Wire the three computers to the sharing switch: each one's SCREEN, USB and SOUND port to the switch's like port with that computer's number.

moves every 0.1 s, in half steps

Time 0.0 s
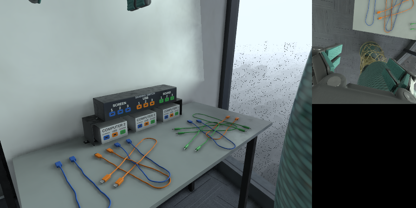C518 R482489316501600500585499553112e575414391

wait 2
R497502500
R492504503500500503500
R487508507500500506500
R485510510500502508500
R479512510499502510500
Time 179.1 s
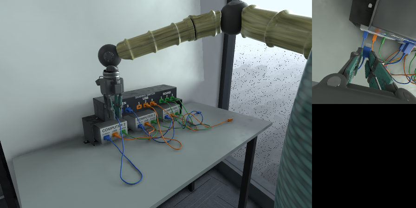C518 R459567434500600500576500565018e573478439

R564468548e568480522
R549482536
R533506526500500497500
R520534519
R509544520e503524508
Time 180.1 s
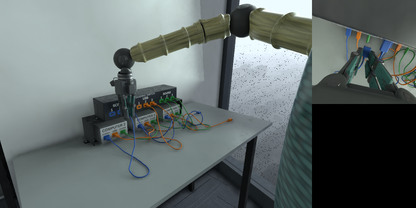C518 R469572446500600500576500565018e584480444

hold
hold
hold
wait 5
R492500509
R483500517500498500500
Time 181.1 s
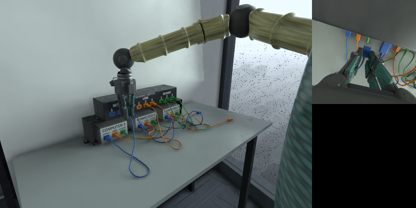C518 R467572448500600500576500565018e583481444

R483500517
R486500512
R490498510
R493500507
R496500507
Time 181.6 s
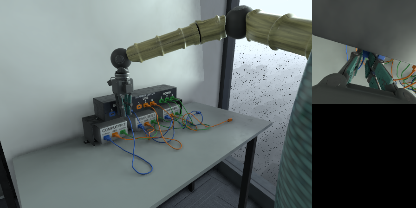C518 R465572450500600499576500565018e580482443

hold
hold
R489498514
R481498523e486512497
R485498519
R488500516
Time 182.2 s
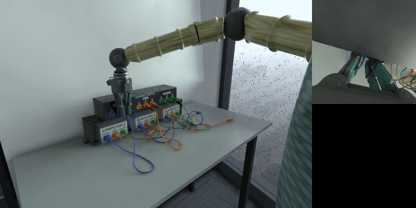C518 R464572451502600498576500565018e578484443

R492500511
R496500507
R497500506
hold
R496500504
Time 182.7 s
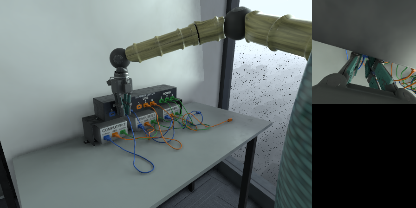C518 R464572451501600499576500565018e579483443

hold
hold
R499498501501500501514
R501496499
R507480493
R515462490501502501500e523478502
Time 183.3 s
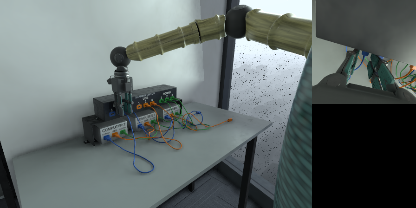C518 R465569451500600499576500565032e580481443

R527458501501508501500e534476505
R541468518500514500500e543478508
R559482540500524500500e557486513
R575492564500534500500e570492517
R587500574497538500500e578494517
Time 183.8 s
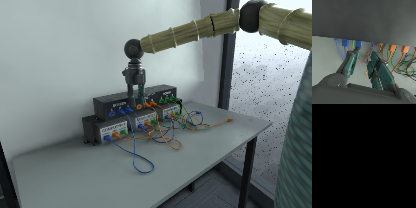C518 R480563461500600500588500547032e594476446

R593500579497542500500e579494516
R593498582500544500500e581494511
R595498580501542499500e578496509
R596500582501542499500e575502509
R595500583500544500500e572500506
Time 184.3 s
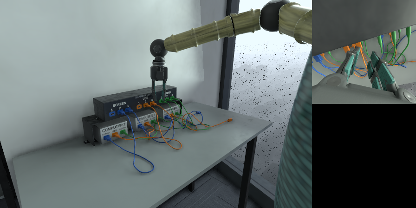C518 R507563483500600500600500507032e616475449

R595500580499544499500e568500502
R595498580499542499500e564502500
R593498582501542499500e562504499
R595500580501542499500e557506499
R593510579500542500500e551512499
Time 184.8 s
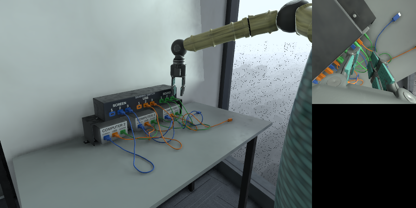C518 R533564506500600500594500466032e634477449

R589524578500542500500e544518501
R583548572501538499500e535528504
R575570564501534499500e523536508
R565586557500530500500e514540508
R560590553500528500500e510546510
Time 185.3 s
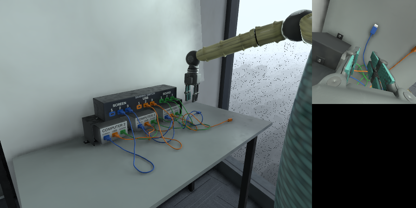C518 R555581524499600499578500437032e643485450

R555584547501526499500e504546510
R547576540503522500500e503540508
R534558528503516500500e503532506
R522538518501510499500
R510518510
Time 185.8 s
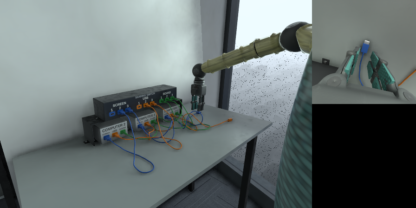C518 R565597533500600500566500425032e643495452

hold
hold
hold
hold
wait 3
R497498497
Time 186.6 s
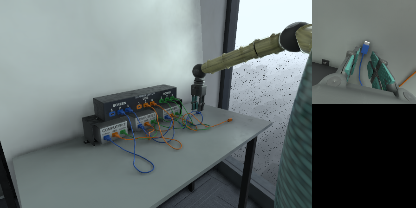C518 R565597533500600500567500425032e643495452

hold
hold
hold
R499514499
R499528501
R499532501
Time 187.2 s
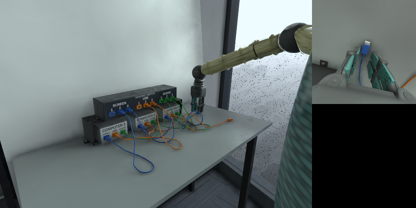C518 R565600533500600500567500425032e642497453

R497528500
R499516499
hold
hold
hold
hold
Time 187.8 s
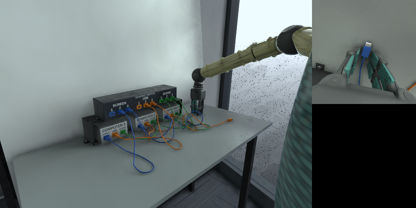C518 R565604533500600500567500425032e641498453

R501504499501500501468
hold
hold
hold
R497492500
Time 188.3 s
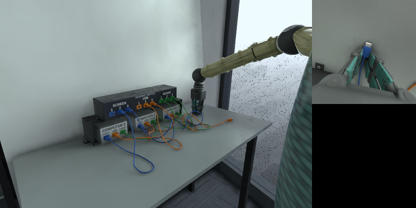C518 R565604533500600500567500425018e641498453

R499470499500498500500e510492498
R498440487500494500500e524474493
R501414467500486500500e538456487
R499400446500478500500e546442481
R496394435500472500500e552444478
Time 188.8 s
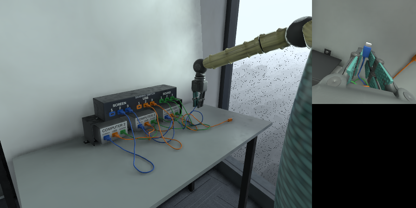C518 R565587526499600501574501433018e650489450

R490398424499466499500
R480410414497464500500
R466428403499462499500e525462483
R449448395499460499500e508470489
R437466392499460499500e491476494
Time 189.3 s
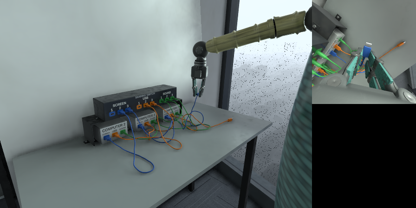C518 R557565502499600501592501461018e659477445

R430476391499460499500e480478497
R426482392497460500500e468480502
R423486395497460500500e459482505
R415488401499460499500e446484507
R407492407500460500500e431486508
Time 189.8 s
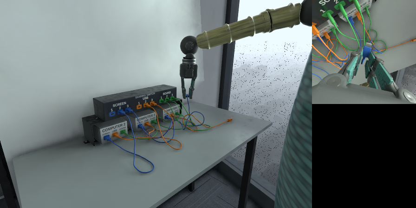C518 R537560474500600501600500498018e649471445

R398496415499460501500e417488508
R394500425499460501500e407490507
R390502432500462500500e400498506
R389502434500462500500e397502503
R390504438499464501500e397504500
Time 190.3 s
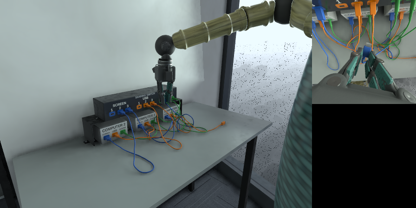C518 R508560454500600500594499535018e623469447

R396508444499468501500e400510497
R400514451501472501500e405514494
R405518458501476501500e408518492
R412520465500482503500e415518490
R417526470499486501500e422522489
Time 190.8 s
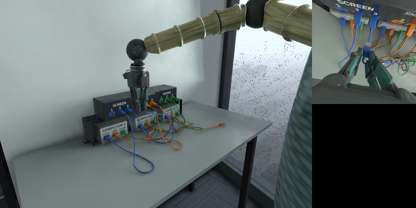C518 R481564442500600500582500558018e596473445

R423526476501490501500e423524487
R426528479501492501500e428526486
R435524490500492503500e438524487
R451518505e456524491
R471508513
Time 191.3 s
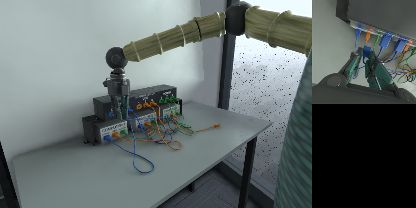C518 R462571439500600500577500564018e578479441

R487504507500500500500
hold
hold
hold
hold
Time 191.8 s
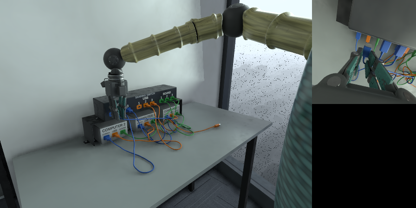C518 R460572440500600500577500564018e576480441

hold
hold
R500500500
hold
hold
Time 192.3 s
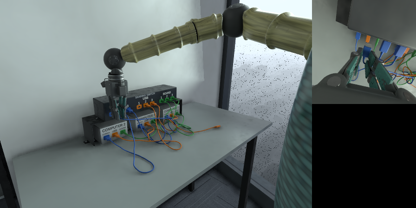C518 R460572440500600500577500564018e576480441

hold
hold
hold
hold
hold
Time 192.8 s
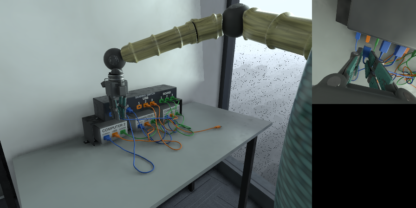C518 R460572440500600500577500564018e576480441

hold
hold
hold
hold
R493502507500498500500
R486504514
